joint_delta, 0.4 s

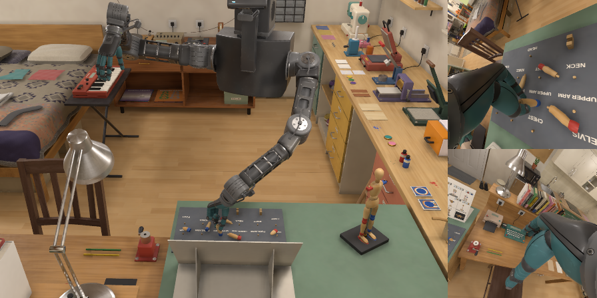R joints 107 79 -67 103 -93 94 -156, 478 -434 610, 0 0 -100, 100 0 0, 96, tips 15 -12 123, 21 106 124, 4 106 125, -13 107 122. L joints 59 7 -79 42 94 -60 -105, 601 10 55, 32 2 -95, 53 83 20, 5, tips 15 -32 125, 16 -59 126, 6 -43 74, -10 -40 66. Torso joints 764. Base. Camera 1803 394 1186, -82 -24 -52, -28 96 0

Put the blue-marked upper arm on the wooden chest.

Rt500500500 L503506500512498497508495t501490497i501509497m500500495r500500495 B500500500
